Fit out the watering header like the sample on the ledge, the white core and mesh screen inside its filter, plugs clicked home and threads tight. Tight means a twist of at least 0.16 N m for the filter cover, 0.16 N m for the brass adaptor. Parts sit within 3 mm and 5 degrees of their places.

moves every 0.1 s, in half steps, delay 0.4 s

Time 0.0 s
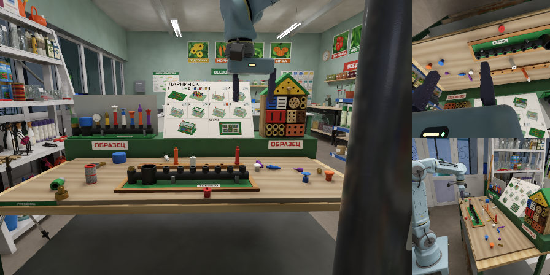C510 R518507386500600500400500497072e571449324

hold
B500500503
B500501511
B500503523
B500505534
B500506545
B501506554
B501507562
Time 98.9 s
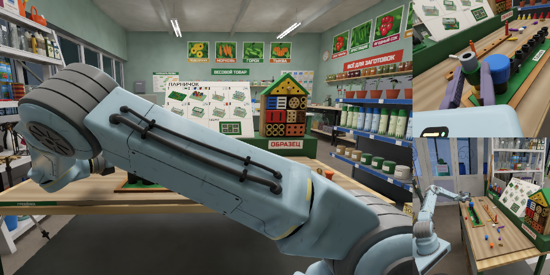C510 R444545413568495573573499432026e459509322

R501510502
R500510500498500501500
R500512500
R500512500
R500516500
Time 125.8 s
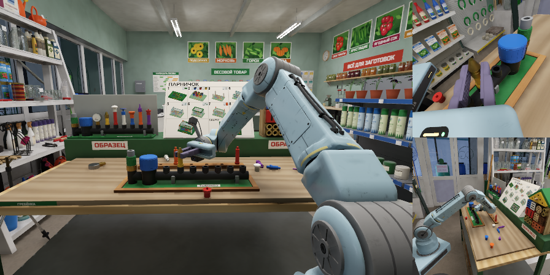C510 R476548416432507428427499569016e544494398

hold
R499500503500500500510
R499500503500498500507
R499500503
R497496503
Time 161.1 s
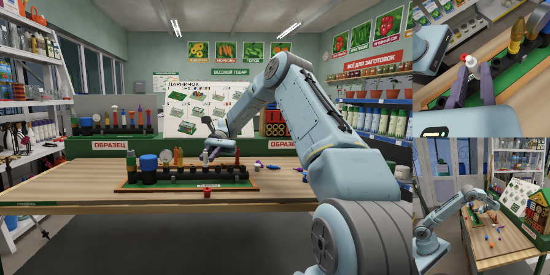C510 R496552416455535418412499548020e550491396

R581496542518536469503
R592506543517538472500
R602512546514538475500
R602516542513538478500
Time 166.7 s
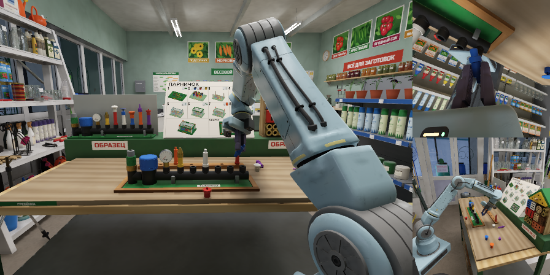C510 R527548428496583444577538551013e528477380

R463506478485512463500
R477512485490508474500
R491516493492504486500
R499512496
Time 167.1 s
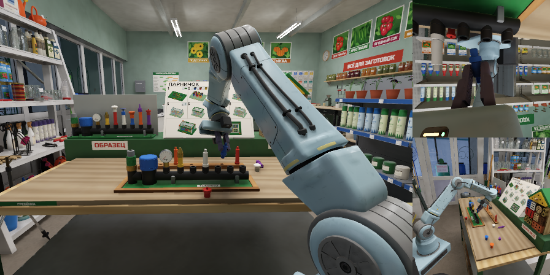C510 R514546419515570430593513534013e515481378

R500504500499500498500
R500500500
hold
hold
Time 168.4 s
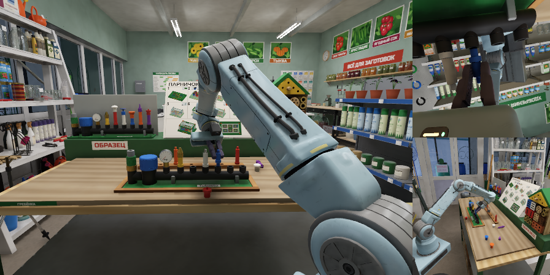C510 R510551416523561424596499529013e508487381

R501510497
R501516497
R501518497
R500516496
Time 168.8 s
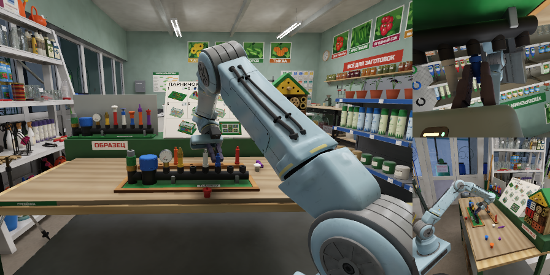C510 R510554416523561424596499529013e508488382

R500514496
R501510497
R500506500
R500502500
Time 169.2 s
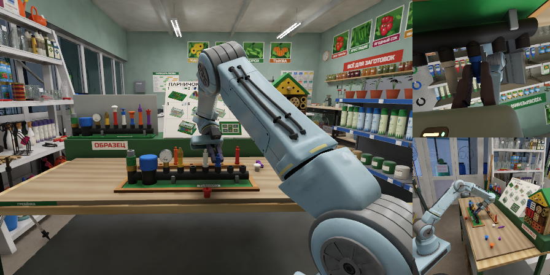C510 R510554416523561424596500528013e508488382

R500500500
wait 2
R500500500500500500510
R502500499500500500507
R503500501
R504498505
R500484517
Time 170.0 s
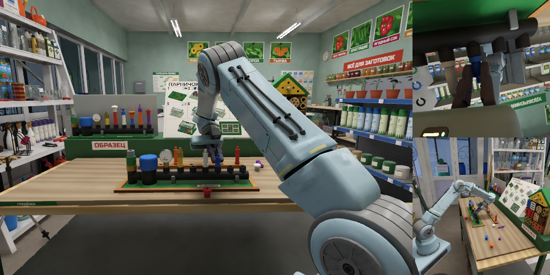C510 R510554416523561424596500529013e508488381

R496470527504502500500
R507474534523502504500
R520486535541502506503
R534498538552504506503e484466459
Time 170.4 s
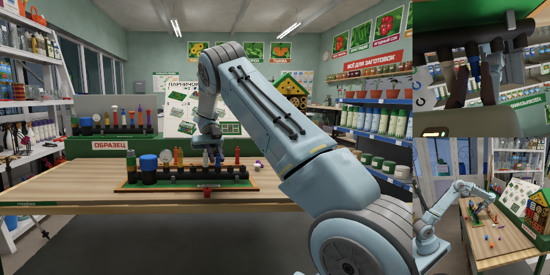C510 R510553417523561424596500529020e509488382

R550508545557504508500e479470457
R561512547557504508500e492472462
R569514550557504508500
R572518551556504510500
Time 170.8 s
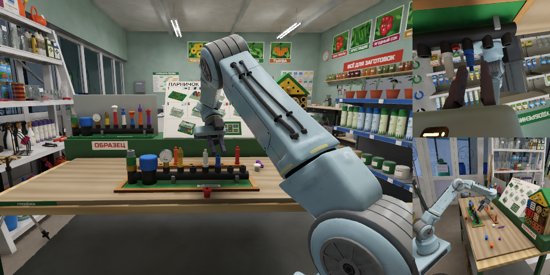C510 R513549425520576438596497527023e510485380

R576522552556506510500
R579524553556506510500
R579526555557504510500
R574526553556504510500
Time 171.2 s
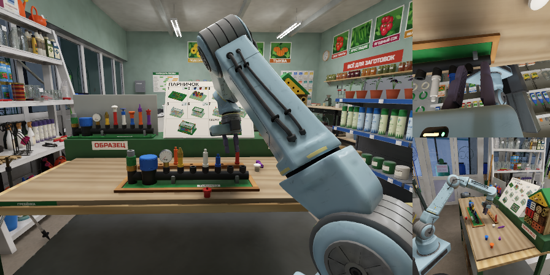C510 R526552436512596475597494521023e509479372

R568528548552504512500
R562526544550504513500
R549524537542504509500
R532522528533502507500
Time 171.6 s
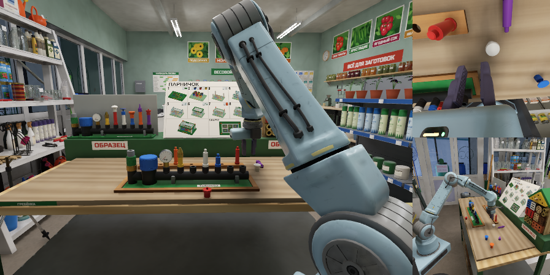C510 R542557448503599515599495515023e516473369

R514520518519500503500
R506514509509500501500
hold
R500504500
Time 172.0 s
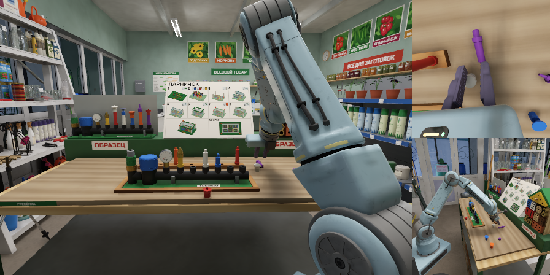C510 R554562458496588548599499510023e530470371

hold
hold
R498510505501498502500
R497520510501496502500
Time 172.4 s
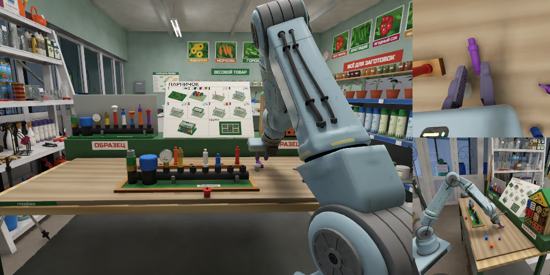C510 R556564459495584553600500510023e536469373

R499526513
R497526514
R498522511
R498514507e511506511
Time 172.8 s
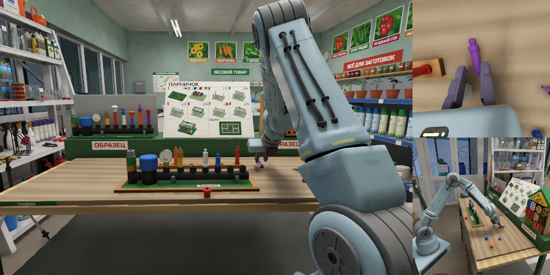C510 R555566460494584553599500511023e537470373

R497506503
R496502500
hold
hold
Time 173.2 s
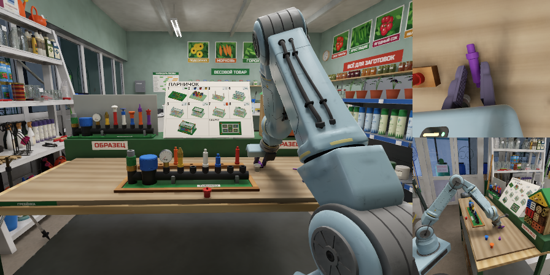C510 R555571463493584553599501512023e538473378

R498500501500500500483
hold
hold
hold
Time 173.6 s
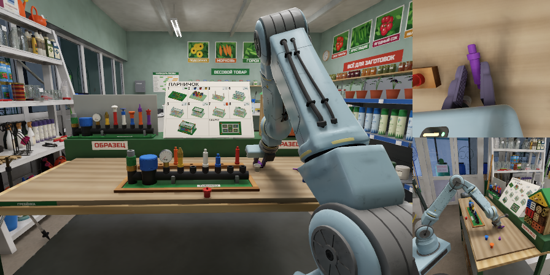C510 R554572463493584553599500512023e539473378

hold
hold
hold
hold
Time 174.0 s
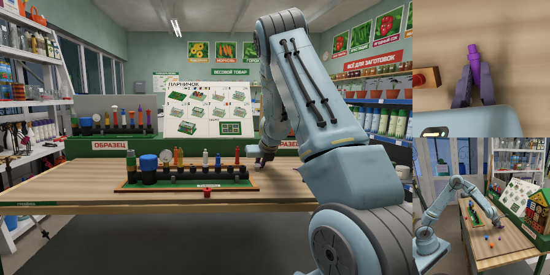C510 R554572463493584553599500512014e539473378

R500490500495498498500
R499478496490498495500
R494474490482498492500
R493474483475496486500
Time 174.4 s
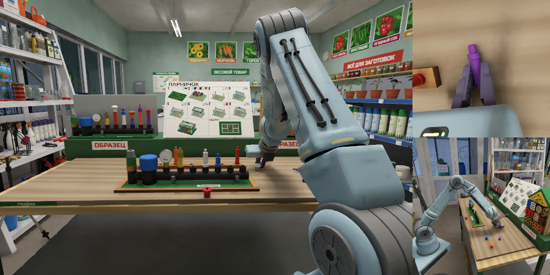C510 R554572463493584553599501512013e539473378

R489472477467494483500
R481468462458492480500
R475466454453490478500
R469462443447490475500
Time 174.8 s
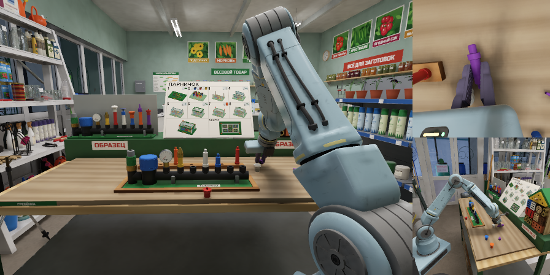C510 R553567461497589545599497514013e532473377

R466462436444490477500
R460462432440490478500
R458464431441488480500
R457466429439488481500
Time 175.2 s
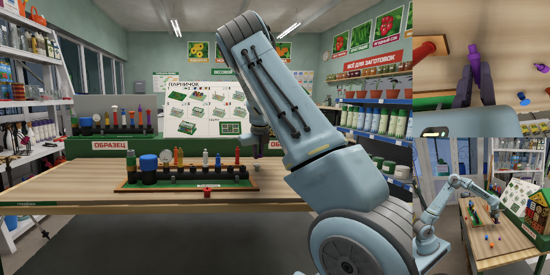C510 R549560453510598515596487523013e518476375

R457470429438490484500
R456476431438492484500
R457478433438492485500
R465488443444494490500
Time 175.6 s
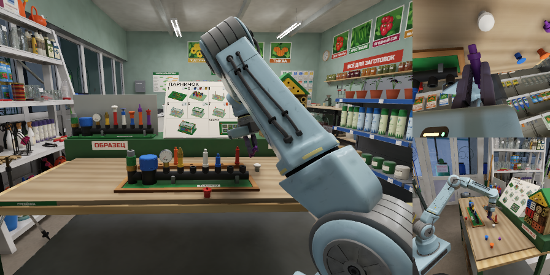C510 R541551437528593475591483538013e510479374

R472498457452496493500
R483510472466496496500
R492516486480498497500
R498512494489500500500
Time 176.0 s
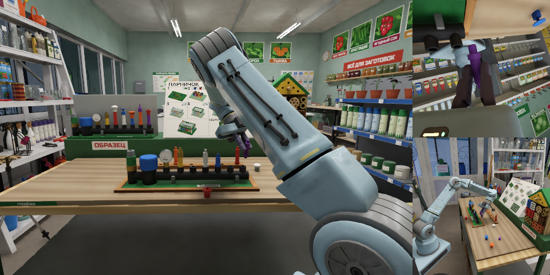C510 R532546422541569441586491549013e505484375

hold
hold
hold
R500502500
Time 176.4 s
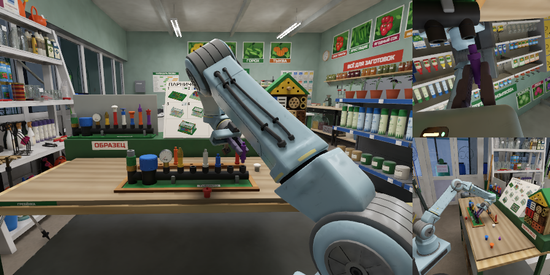C510 R529548417545553428585498552013e502489378

R499504498
R499508498
R499510498
R497510499
R498512501
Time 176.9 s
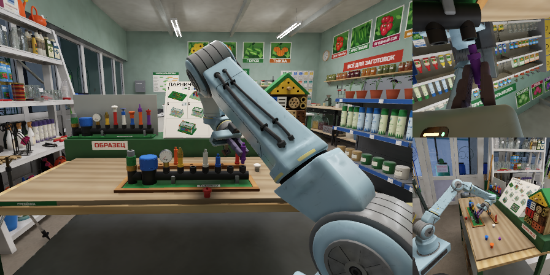C510 R530548417545552428585499552013e502489379

R500512500
R499516503
R498512501
R500510500
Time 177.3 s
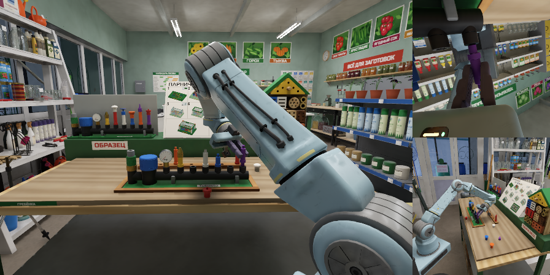C510 R529550417545552428585499552013e501490379

R502512499
R501516497
R501516497
hold
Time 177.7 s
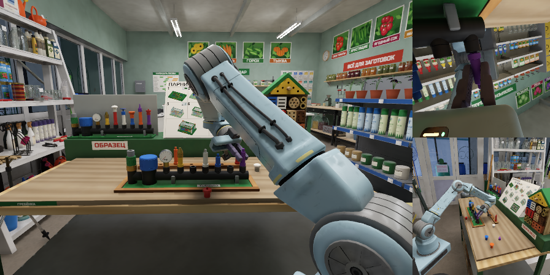C510 R529552417545552428585499552013e501492379

R501514497
R499508498
R500504500
R498502501
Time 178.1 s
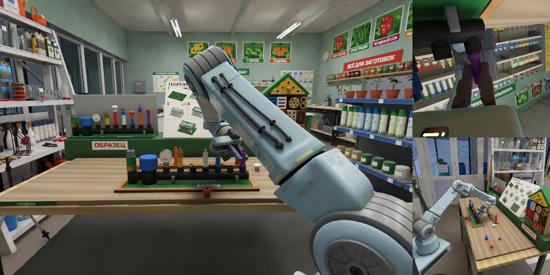C510 R529553417545552427585500552013e501492380

R498500501
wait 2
R500500500502500499510
R501502502500500500507
R503502503
R502498506
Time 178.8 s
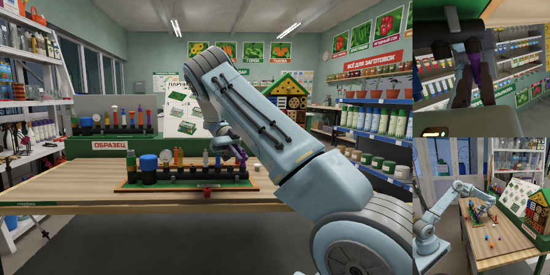C510 R529553417545552427585499552013e501492380

R494484517
R485472532503498503500
R488474546515494518500
R495480553530490533503
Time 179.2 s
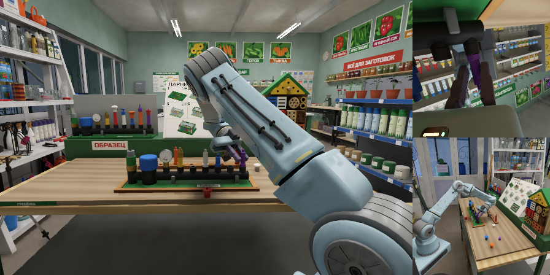C510 R530553417545551427585500552020e501492380

R503484563538486541500
R506488575540482542500
R510492582541480540500
R511496584543480539500
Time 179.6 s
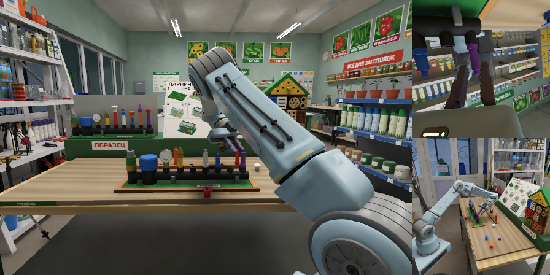C510 R527548425542561433583503555020e503492382

R512500586544480536500
R513504583544478535500e546480503
R511508573541480529500e542480498
R507514555535484523500
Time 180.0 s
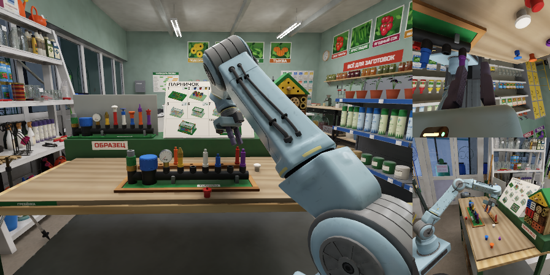C510 R528545439528585456574510566023e511486381

R501520536526488516500
R502520516514492509500
R500514504506496504500
hold
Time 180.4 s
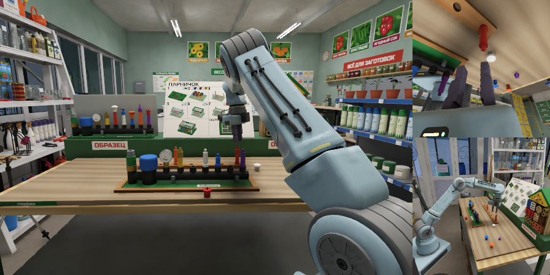C510 R531546458506599491560504580023e521482382

hold
hold
R503516501
R503530501
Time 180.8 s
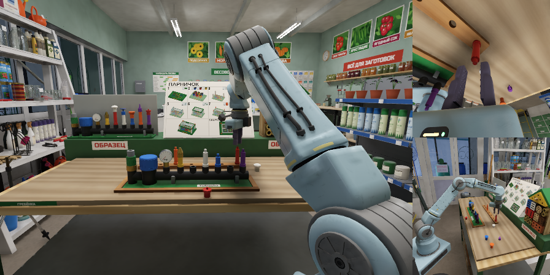C510 R531550462500600500556500583023e523481382

R502540499
R499540498
R500532500
R500520500
R499510496
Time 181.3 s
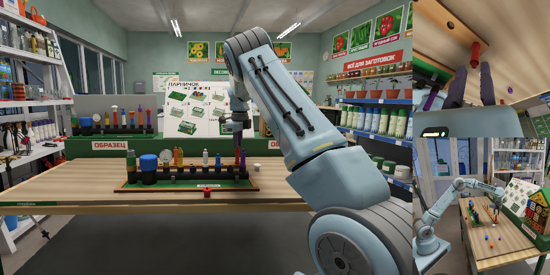C510 R531553462500600500556500583023e523482383

R496504495
R497500497
hold
R500500500500500500483
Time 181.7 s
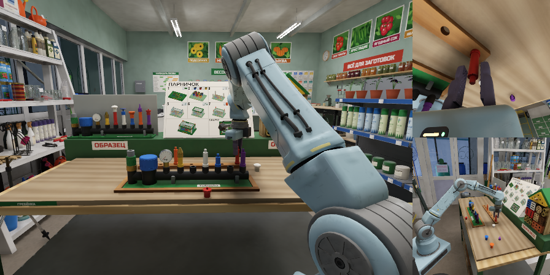C510 R531560462500600500556500583023e522483384

hold
hold
hold
hold
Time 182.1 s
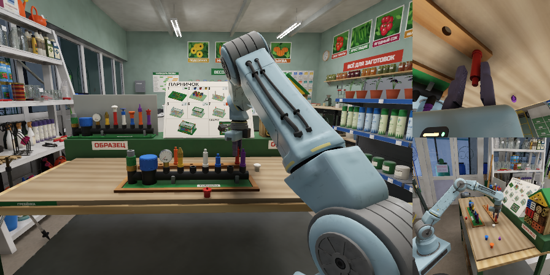C510 R530560461500600500556500583023e521483384

hold
hold
hold
R500478500
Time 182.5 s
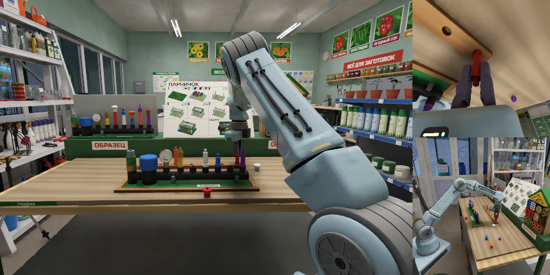C510 R530560461500600500556500583013e521483384

R496454495
R476444471500494500500
R450442449500488500500
R436444435500486500500
